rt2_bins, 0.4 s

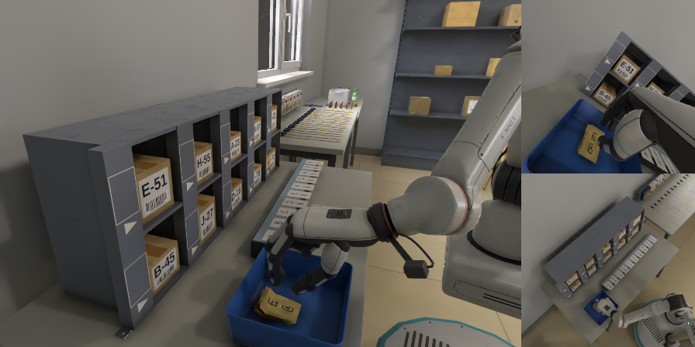R 448 483 86, 37 7 -92, 91 18 38, 19, tips 22 46 176, 33 87 178, 9 87 177, -14 58 91, -30 55 84. Base. Camera 248 925 485, 48 -80 -36, -85 -52 1

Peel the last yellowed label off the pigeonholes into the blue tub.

0 133 127 134 128 128 128 219 128 128 128 128 128 128 128 128 128 128 127 129 128 128 128 128 128 128
